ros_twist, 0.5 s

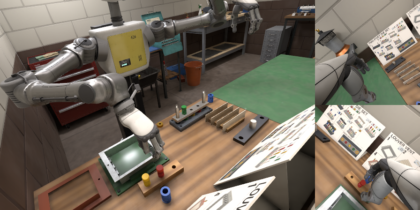R 701 -264 124, -1 1 -100, 99 16 -1, 39, tips 14 23 134, 26 78 135, 7 78 135, -11 43 71. L 615 334 363, 0 0 -100, -100 0 0, 66, tips 12 -10 134, 25 -92 136, 6 -92 136, -11 -44 71. Base. Camera 1066 -433 534, -73 44 -53, 58 80 -13

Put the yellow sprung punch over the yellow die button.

right_twist: {linear: {x: 0.056, y: -0.094, z: -0.069}, angular: {x: -0.01, y: 0.00, z: -0.11}}
right_gripper: {position: 0.039}
right_thumb: {thumb_x: 0.000, thumb_y: 0.000, thumb_z: 0.000}
right_index: {index_x: 0.000, index_y: 0.000, index_z: 0.000}
right_middle: {middle_x: 0.000, middle_y: 0.000, middle_z: 0.000}
right_ring: {ring_x: 0.000, ring_y: 0.000, ring_z: 0.000}
left_twist: {linear: {x: 0.000, y: -0.001, z: 0.000}, angular: {x: 0.00, y: 0.00, z: 0.00}}
left_gripper: {position: 0.066}
left_thumb: {thumb_x: 0.000, thumb_y: 0.000, thumb_z: 0.000}
left_index: {index_x: 0.000, index_y: 0.000, index_z: 0.000}
left_middle: {middle_x: 0.000, middle_y: 0.000, middle_z: 0.000}
left_ring: {ring_x: 0.000, ring_y: 0.000, ring_z: 0.000}
cmd_vel: {linear: {x: 0.000, y: 0.000}, angular: {z: 0.000}}
